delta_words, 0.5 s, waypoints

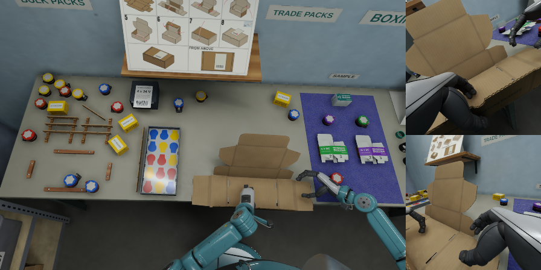R 456 1036 232, -71 69 -10, -17 -4 98, 51, tips 15 14 124, 21 80 125, 4 79 125. L 247 1073 176, 28 96 -3, -1 -3 -100, 55, tips 15 -11 124, 21 -81 125, 4 -81 125. Base. Camera 1095, 5 92 40, 100 -5 0

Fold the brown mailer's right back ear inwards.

R right 2 down 18 away 42 tipnear 3 cw 10 tipleft 12 open 1t500500500i500501500m500501500 L left 1 down 11 near 5 tipnear 2 open 1t501499501i500500500m499499503
